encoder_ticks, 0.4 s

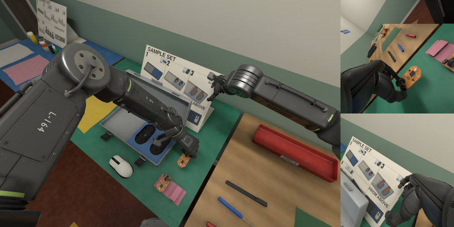R joints 59 49 -65 112 38 -71 88, 568 -159 249, 13 36 -93, 94 -35 0, 42, tips 13 2 100, 13 77 100, 5 37 62, -8 34 55, -18 33 50. L joints 95 -2 -145 87 4 22 56, 393 -75 77, 11 -9 -99, 59 81 -1, 20, tips 13 -16 105, 13 -59 105, 6 -38 53, -9 -36 47, -18 -35 42. Torso joints 821. Base. Head 0 52. Camera 130 -2 683, 61 0 -79, 0 -100 0
2719,2606,1313,3322,2484,1235,3052,42,13,2,100,13,77,100,5,37,62,-8,34,55,-18,33,50,3133,2026,403,3038,2098,2293,2690,20,13,-16,105,13,-59,105,6,-38,53,-9,-36,47,-18,-35,42,821,0,0,2048,2048,2641

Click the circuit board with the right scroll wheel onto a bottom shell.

2719,2608,1315,3323,2486,1234,3051,42,13,2,100,13,76,101,6,37,61,-8,34,56,-18,33,49,3089,2145,487,2865,1886,2508,2783,5,13,-26,103,14,-49,103,6,-38,53,-9,-36,47,-18,-35,42,820,0,0,2048,2047,2640
